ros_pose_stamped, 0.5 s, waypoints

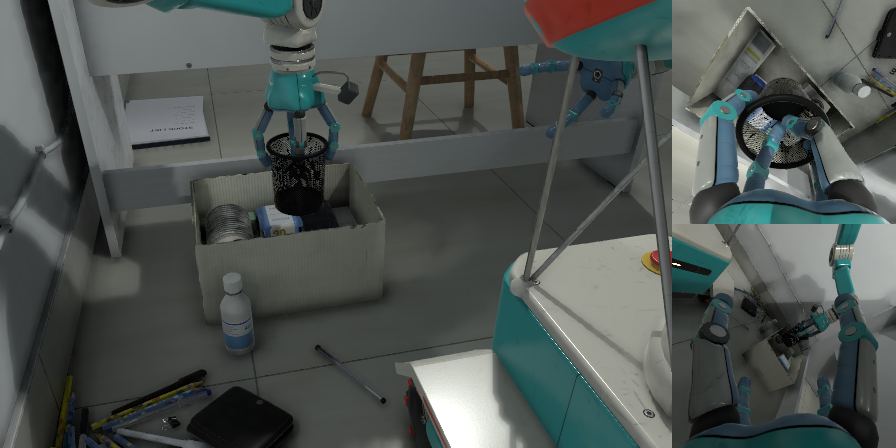R 491 -103 323, -36 93 -12, 92 37 15, 126, tips 0 -73 123, 72 0 123, 0 72 123, -72 0 123. L 531 285 246, -1 -1 -100, -100 0 1, 0, tips 0 7 123, 44 0 126, 0 -7 124, -44 0 126. Camera -252 406 609, 83 -19 -52, -23 -97 -1
right_pose: {position: {x: 0.4909, y: -0.1030, z: 0.3228}, orientation: {x: -0.376, y: -0.645, z: -0.417, w: 0.518}}
right_gripper: {position: 0.1261}
right_thumb: {thumb_x: 0.0000, thumb_y: -0.0726, thumb_z: 0.1232}
right_index: {index_x: 0.0724, index_y: 0.0000, index_z: 0.1233}
right_middle: {middle_x: 0.0000, middle_y: 0.0724, middle_z: 0.1233}
right_ring: {ring_x: -0.0724, ring_y: 0.0000, ring_z: 0.1233}
left_pose: {position: {x: 0.5305, y: 0.2849, z: 0.2461}, orientation: {x: 0.706, y: -0.708, z: 0.000, w: 0.004}}
left_gripper: {position: 0.0002}
left_thumb: {thumb_x: 0.0000, thumb_y: 0.0067, thumb_z: 0.1235}
left_index: {index_x: 0.0444, index_y: 0.0000, index_z: 0.1256}
left_middle: {middle_x: 0.0000, middle_y: -0.0069, middle_z: 0.1236}
left_ring: {ring_x: -0.0440, ring_y: 0.0000, ring_z: 0.1255}

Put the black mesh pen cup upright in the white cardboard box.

right_pose: {position: {x: 0.4908, y: -0.1031, z: 0.3230}, orientation: {x: -0.376, y: -0.645, z: -0.417, w: 0.518}}
left_pose: {position: {x: 0.5315, y: 0.2817, z: 0.2340}, orientation: {x: 0.706, y: -0.708, z: 0.002, w: 0.003}}
left_gripper: {position: 0.0003}
left_thumb: {thumb_x: 0.0000, thumb_y: 0.0066, thumb_z: 0.1234}
left_index: {index_x: 0.0360, index_y: 0.0000, index_z: 0.1257}
left_middle: {middle_x: 0.0000, middle_y: -0.0066, middle_z: 0.1235}
left_ring: {ring_x: -0.0370, ring_y: 0.0000, ring_z: 0.1256}
